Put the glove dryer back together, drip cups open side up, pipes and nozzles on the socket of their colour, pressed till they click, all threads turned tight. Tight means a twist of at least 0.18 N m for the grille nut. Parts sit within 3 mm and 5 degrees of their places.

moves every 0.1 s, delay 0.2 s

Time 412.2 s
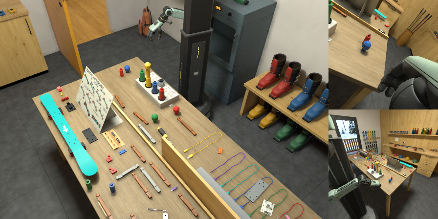C545 R476825795500600500409500459046t520523648i531589650m508589650r487548580e578789841

B559504554
R499500500 B561504556
B562504557
B563505558
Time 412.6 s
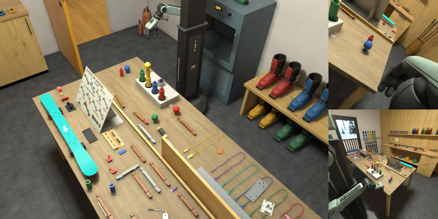C545 R466825804500600500417500444046t520523648i531589650m508589650r487548580e559789868

B564505560
B565505559
B565504558
B566504559
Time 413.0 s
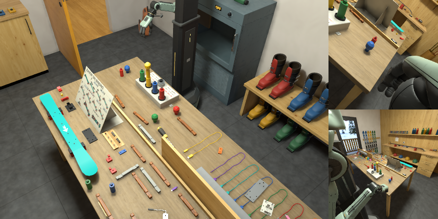C545 R454825812500600500430500429046t520523648i531589650m508589650r487548580e533789894

B566505561
B565505561
B564504559
B564504558
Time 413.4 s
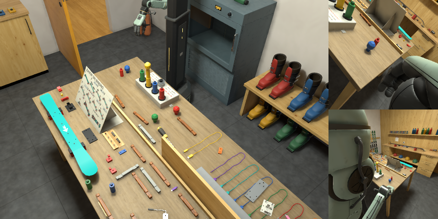C545 R440825819500600500445500417046t520523648i531589650m508589650r487548580e501789914

B563504558
B561504556
B559504554
B558504552
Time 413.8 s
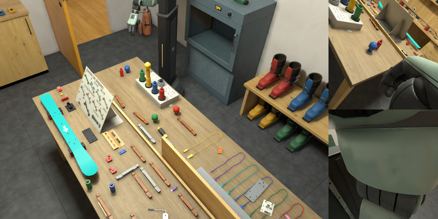C545 R426825823500600500462500408046t520523648i531589650m508589650r487548580e468789927

B556503549
B554503546
B552503545
B549502542
